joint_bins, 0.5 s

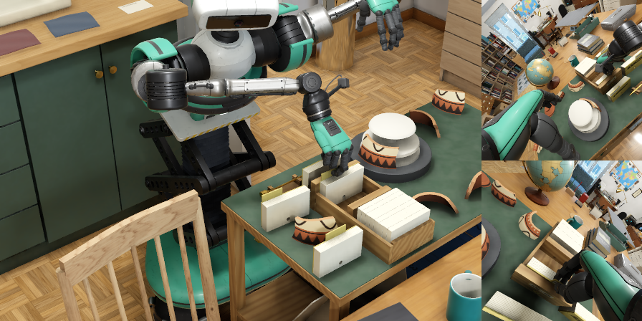R joints 134 22 -103 94 -99 72 -110, 596 14 105, -5 -1 -100, 99 9 -5, 0, tips 15 38 124, 24 51 126, 5 52 125, -10 43 56, -22 42 51. L joints 155 69 -80 113 103 -104 43, 427 252 323, 0 0 -100, -100 8 0, 96, tips 15 12 123, 21 -106 124, 4 -106 125, -13 -107 122, -28 -104 102. Torso joints 106. Base. Camera 1819 -1005 1235, -70 43 -57, 53 85 -2

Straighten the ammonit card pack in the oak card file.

139 126 135 123 140 137 122 16 127 118 131 129 136 130 129 134 130 128 128 128 128 128 128 128 128 128 128 128 128 128 255 128 128 128 128 128 128 128 128 128 128 128 128 128 128 128 128 128 128 128
